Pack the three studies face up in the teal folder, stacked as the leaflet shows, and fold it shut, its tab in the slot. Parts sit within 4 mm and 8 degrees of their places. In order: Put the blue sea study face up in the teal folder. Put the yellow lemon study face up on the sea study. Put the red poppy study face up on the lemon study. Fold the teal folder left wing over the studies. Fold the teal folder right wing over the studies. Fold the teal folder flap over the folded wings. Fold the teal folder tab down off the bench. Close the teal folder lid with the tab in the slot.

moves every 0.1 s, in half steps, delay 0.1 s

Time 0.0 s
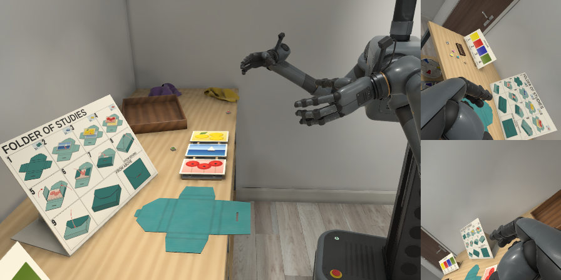C524 R547575607492514401400501508096t517487622i529606624m506607625r482607621e646623649 L559562458424518562555470578096t517513622i529394624m506393625r482393621e653623461

hold
Lm500502500
Lm500519499r501511502
Lm500544486r504542495
Li500501500m500555464r505563468
Lm500541458r504551450
Lm500518470r501523457
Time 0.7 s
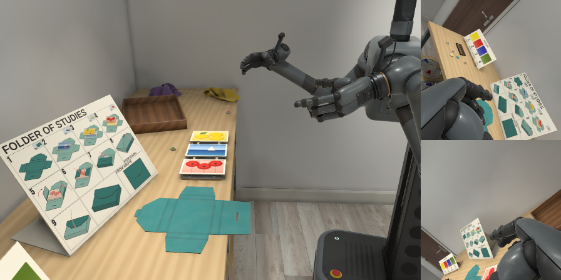C524 R547575607492514401400501508096t517487622i529606624m506607625r482607621e646623649 L559562458424518562555470578071t517513622i529395624m506455586r487460582e653623461

hold
Lm500501494r500501493
Lm500500495r500499495
Rm500498500
Rm500481499r501490501
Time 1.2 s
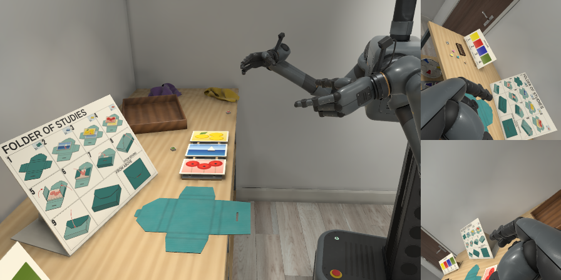C524 R547575607492514401400501508096t517487622i529606624m506607625r482607621e646623649 L559562458424518562555470578071t517513622i529395624m506456575r487460567e653623461

Rm500456486r504458495
Ri500499500m500445464r505437468
Rm500459458r503449449
Rm500482470r501478455
Rr500497477
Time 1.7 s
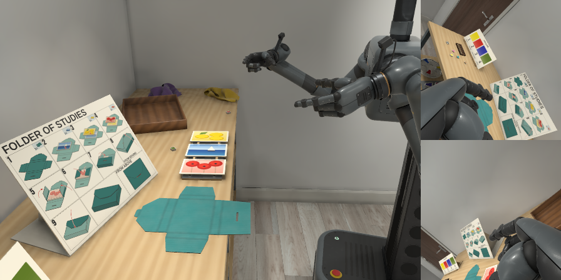C524 R547575607492514401400501508071t517487622i529605624m506544583r487540575e646623649 L559562458424518562555470578071t517513622i529395624m506456575r487460567e653623461

Rm500499494r500500492
Ri500499501m500500495r500500497 Li500501501
Rt500506502i499489502 Lt500494502i499511502
R500498500t500511502i498484500 L500498500t500489502i498516500
Rt500512501i499487498 Lt500488501i499513498
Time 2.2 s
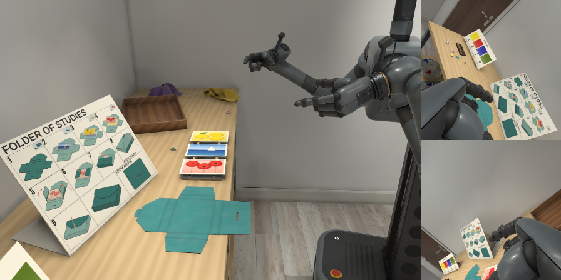C524 R547575607492514401400501508060t517492623i528594625m506544575r487540567e646623649 L559562458424518562555470578060t517508624i528406625m506456575r487460567e653623461

Rt500511499i499490492 Lt500489499i499510492
Rt500510494 Lt500490494
Rt500510489i500496493 Lt500491496i500504498
Rt500504493i500498495 Lt500501501i500499499
Rt500503495i500499498 Lt500500499i500500499
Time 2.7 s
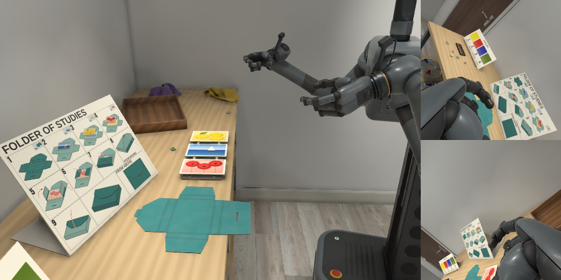C524 R547574607492514401400501508037t517509615i527582614m506544575r487540567e646623649 L559562458424518562555470578041t517494622i527416618m506456575r487460567e653623461

Rt500505500i499493498m500500499r500500499 Lt500496499i500503500
Rt500503500i500497500r500500499 Lt501485497i499512499m500500497r500500497 B502500504
Rt500500498i500501499m500500501r500500501 Lt500499496i500499500m500499500r500501500 B509500514
Rm500500501r500500501 Lt500497500i500503499m500500499r500500499 B517500529
R494502498 L496502499t500492500i499508497m500500497r500500498 B526501543
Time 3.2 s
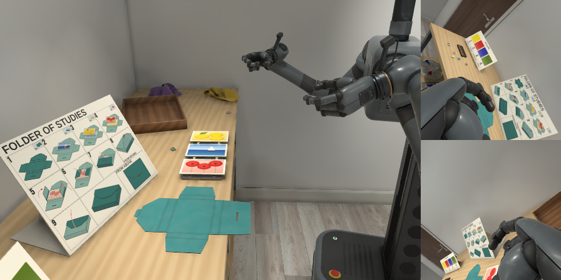C524 R542574603496514401400500504034t517512613i527581613m506544575r487540567e638623650 L560562455421518559552470580033t517487618i527420618m506456574r487460566e653623462

Ri500501500 Lt500504500i501497500m500500501r500500501 B533502555
R495502497 Lt500507497i501492500m500500502r500500502 B538502563
L499500497i501490501 B542503568
B544503571
B546503573
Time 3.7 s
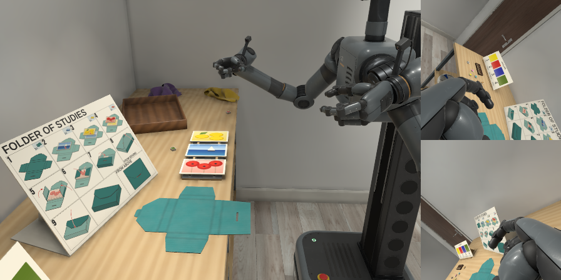C524 R512574575520513403402501480035t517511612i527581613m506544575r487540567e594623644 L566562436409518538532470590038t517491616i527416617m506456575r487460567e655623465

L501502498 B545503571
B541503566
L503500499 B537502559
B531502549
B524501537
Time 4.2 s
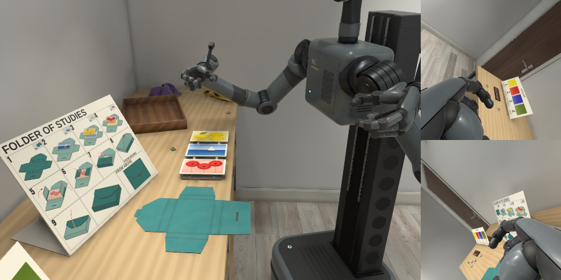C524 R488575539544514411410501455035t517511612i527581613m506544575r487540567e553623628 L576562418403519513507470595039t517492616i527416617m506456575r487460567e654623469

R503498502 L501498503 B516501524
B507501510
R503498507 L501498503
L503498502
hold
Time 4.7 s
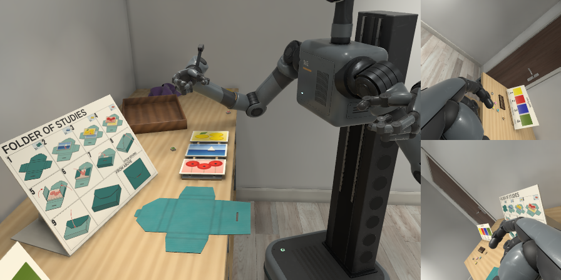C524 R486574535547514413412501453035t517511612i527581613m506544575r487540567e546623624 L577562416402518511505470595039t517492616i527416617m506456575r487460567e654623470

hold
B500500500
R499498502498500499500
R497490508494502491500
R492480516488506482500e505500511
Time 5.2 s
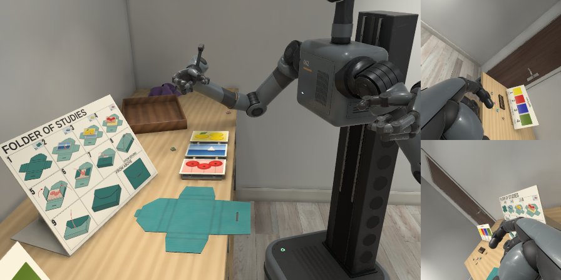C524 R485574536546510412411502454035t517511612i527581613m506544575r487540567e546623624 L576562416402518511505470595039t517492616i527416617m506456575r487460567e654623470

R486470524480508472500e510498518
R480462537472508462500e513500520
R474454550463510454500e515500524
R464448565458512444500e521500530
R456444578450510434500e522498531
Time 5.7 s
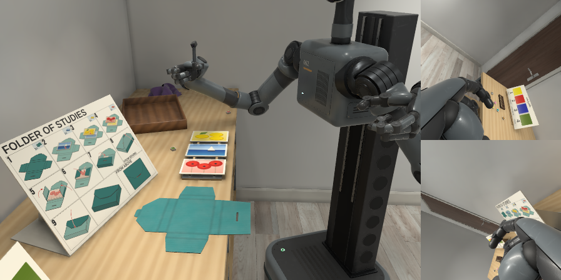C524 R477559550531462413414528457035t517511612i527581613m506544575r487540567e550622631 L576562416402518511505470595039t517492616i527416617m506456575r487460567e654623470

R447446595441508425500e527496535
R438454612434508418500e530496539
R432466625429506415500e531494540
R425480635422502411500e531492540
R424498644415500408500e534488539
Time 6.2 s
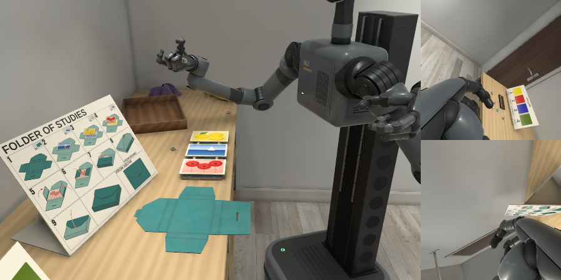C524 R460548580481415451441550436035t517511612i527581613m506544575r487540567e557620642 L576562416402518511505470595039t517492616i527416617m506456575r487460567e654623469

R426520645410498407500e536486540
R432540644406498410500e534484539
R440560638402500412500e535482538
R451576626402500416500
R463586610401502421500
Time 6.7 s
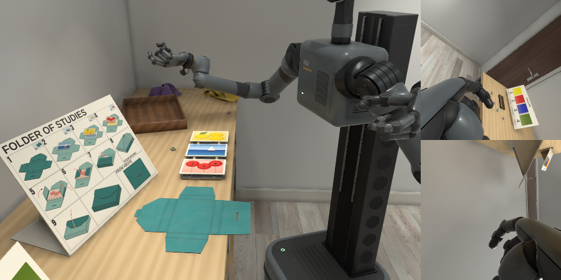C524 R440561621416449519473509404035t517511612i527581613m506544575r487540567e567615653 L576562416402518511505470595039t517492616i527416617m506456575r487460567e654623470

R476594594405506426500
R490596577411508432500
R500594562416510438500
R509586549423512442500
R515576536433514449500e516476523
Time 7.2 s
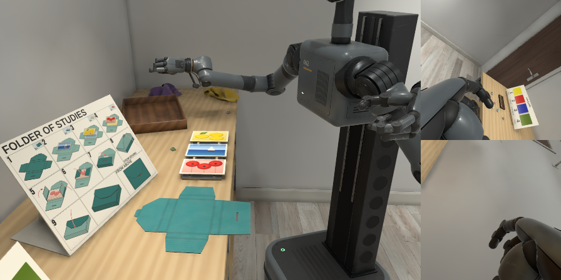C524 R437589642411531534455454424035t517511612i527581613m506544575r487540567e574609660 L576562416402518511505470595039t517492616i527416617m506456575r487460567e654623470

R517566525442516457500e514478519
R517556518452514464500
R516542513463510473500
R512530508474508481500
R507516504486506488500e501492506
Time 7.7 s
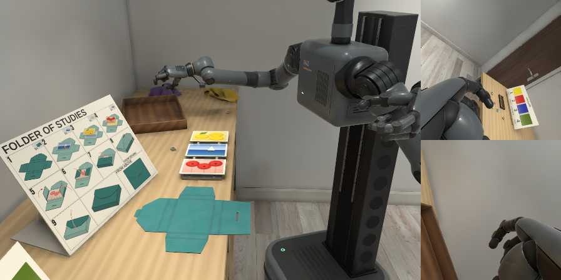C524 R442605646430568521432444452035t517511612i527581613m506544575r487540567e577605663 L576562416402518511505470595039t517492616i527416617m506456575r487460567e654623470

R502504501494502494500
hold
hold
Li500506503m500505499r500504500
Lm500501504r500500506
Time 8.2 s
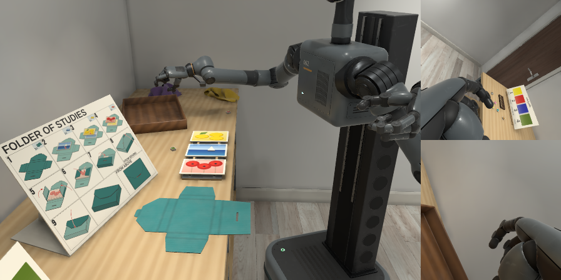C524 R442606646432570520430445454035t517511612i527581613m506544575r487540567e577603664 L576562416402518511505470595038t517492616i527417618m506457575r487461567e654623470

Li500499502m500497508r500498507
Li501487500m500497508r500498507
Li501487500m500497508r500497507
Li501487499m500496508r500497507
Li501487498m500495508r500497507
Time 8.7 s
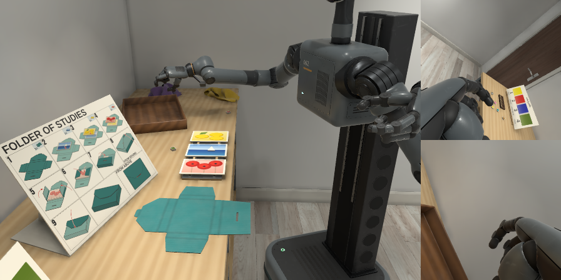C524 R442606646432570520430445454035t517511612i527581613m506544575r487540567e577603664 L576562416402518511505470595045t517492616i528407620m506454587r487458578e654623470

Li501487498m500495508r500496507
Li501487497m500494507r500496507
Li501487496m500494507r500495507
Li501487495m500493507r500494507
Li501488495m500493507r500494507
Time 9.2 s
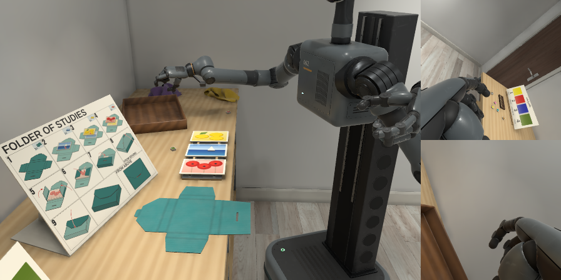C524 R442606646432570520430445454035t517511612i527581613m506544575r487540567e577603664 L576562416402518511505470595060t517492616i530385615m506445599r487451590e654623470

Li501488494m500492506r500493507
L498500499502500501500i501489493m500491506r499493506
L496502499507500504500i501491494m500491506r499492506
L488504500514502507500i501494496m500490505r499492506
L482506498523502513500m500490505r499491505
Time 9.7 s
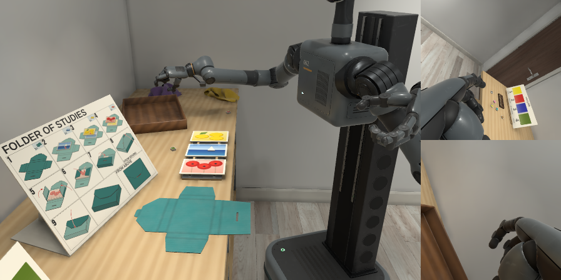C524 R442606646432570520430445454035t517511612i527581613m506544575r487540567e577603664 L575562416402513513507462592076t517492616i532368606m506429610r486438601e653623469

L478508497531504515500i500497499m500490504r499491505
L472510496537504517500i500497499m500489503r499490504e476508489
L464512496544504520500i501497498m500489503r499490504e468510486
L456514497553506521500i501496497m500488502r499490503e466512487
L450518500561508521500i501496496m500488501r499489502e462512485
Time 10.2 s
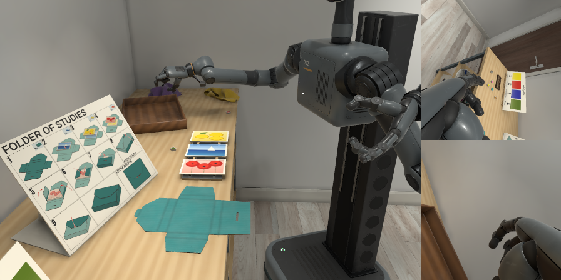C524 R442606646432570520430445454035t517511612i527581613m506544575r487540567e577603664 L566565415402491518519434572086t517492616i533364603m506414615r485424607e646626466

L441522502566508517500m500488501r499489502e458512484
L433528504572508514500i500498498m500489501r499489501e453512484
L422534509579510511500m500492501r499489501e448512485
L414538518583512505500m500494501r499488500e442512486
L402544529588512498500m500495501r499488499e437510487
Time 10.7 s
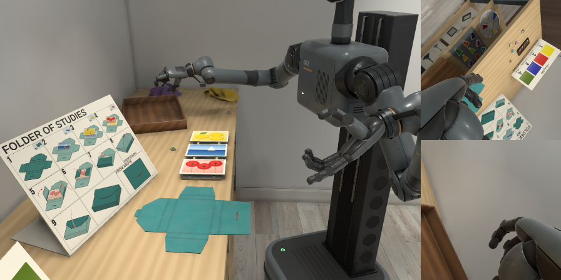C524 R442606646432570520430445454035t517511612i527581613m506544575r487540567e577603664 L547572418406468512533406510096t517492616i533360600m506398616r483406610e632630463

L393548542588514491500m500496501r499490499e432510491
L386550557586516482500m500496501r499493500e429508492
L381552575585516472500m500496501r500495501e425504494
L384552593584518464500m500496501r500496501e423500497
L389550611576518457500m500496501r500496501e422496499
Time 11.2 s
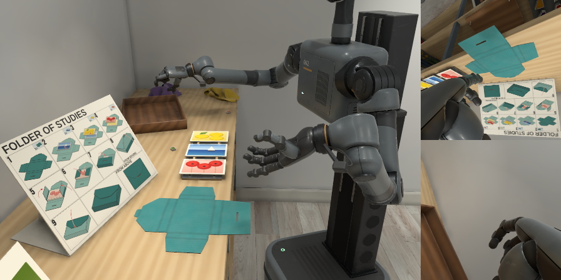C524 R442606646432570520430445454035t517511612i527581613m506544575r487540567e577603664 L512588438401486504506432427096t517492616i533360600m506390618r482393610e611631462

L397544624569518450500m500496501r500496500e423492500
R502500501 L408542636562520443500m500496501r500496500e422488502
L424540641552518439500m500496501r500496500
L440536645543516435500m500496500r500496500
L455532645534514434500m500495500r500496500
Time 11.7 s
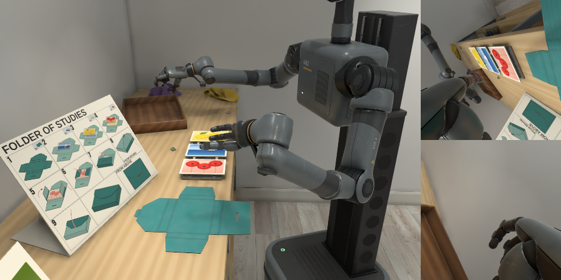C524 R443606646432570520430445454035t517511612i527581613m506544575r487540567e577603664 L491600478410535525468485407096t517492616i533360600m506384619r481387610e591628463

L471530639525512433500m500495500r500496500
L482528632516508432500m500496500r500496500e438476507
L494528623507506435500m500496500r500496500e443474506
L502528609502502439500m500496499r500496500e448474509
L508526596496500445500m500495499r500496500e455476514
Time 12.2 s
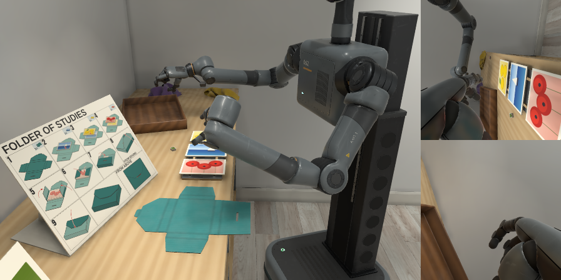C524 R443606646432570520430445454035t517511612i527581613m506544575r487540567e577603664 L489609510443575534463514408096t517492616i533360600m506377619r481380610e574622466

L514524584492498450500m500496499r500496499e461478512
L516522570491496456500m500496499r500496499e466480511
L515520558489494462500m500496499r500496499e470482509
L514518548488494468500m500496499r500496499e475482510
L514516538489494473500m500497499r500496499e480484508
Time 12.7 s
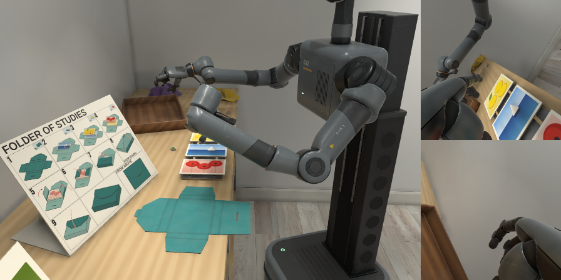C524 R443606646432570520430445454035t517511612i527581613m506544575r487540567e577603664 L495616529480595523474517405096t517492616i533360600m506369617r480373609e565616470

L512512529490496479500m500497499r500496498e484488506
L510508521493496486500r500496498e487492506
L506506513497498491500r500496498e493496503
L501502506498498496500r500497499
Lr500497498
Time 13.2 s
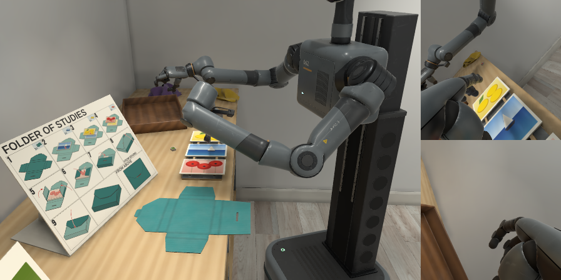C524 R443606646432570520430445454035t517511612i527581613m506544575r487540567e577603664 L497618533489598517479514403096t517492616i533360600m506367616r479367606e562614471

Lr500497498
Lr500496498
hold
L500504514493500496500r500497498
L496512538483500486500r500496497
L494526549478498483500
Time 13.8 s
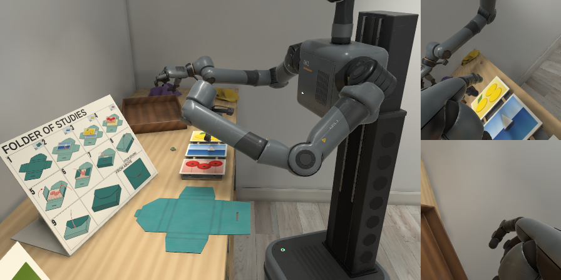C524 R443605646432570520430445454035t517511612i527581613m506544575r487540567e577603664 L497619537494599511479509403096t517492616i533360600m506367616r479361602e559611473

L495542537483498486500e477482516
L498540521490498493500e490488501
L499520504e498494496
L501504498500500500500
hold
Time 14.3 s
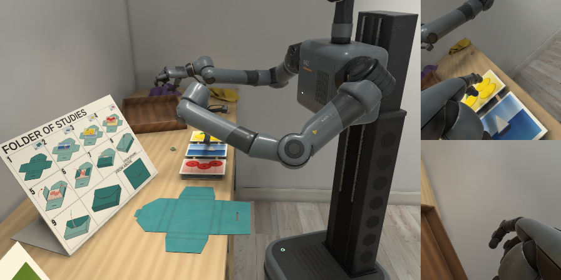C524 R443605646432570520430445454035t517511612i527581613m506544575r487540567e577603664 L496627542500600502481502402096t517492616i533360600m506367616r478359600e555608475

hold
L488528497
L479556491500498500500
L486550493
L497532498
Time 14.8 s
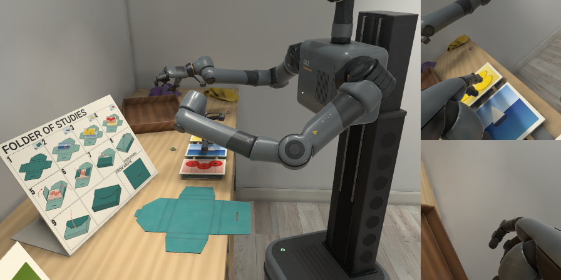C524 R442606646432570520430445454035t517511612i527581613m506544575r487540567e577603664 L493636541501600502482502402096t517492616i533360600m506367616r478359600e556610475

L502524501
L502522501
L500514500
hold
hold
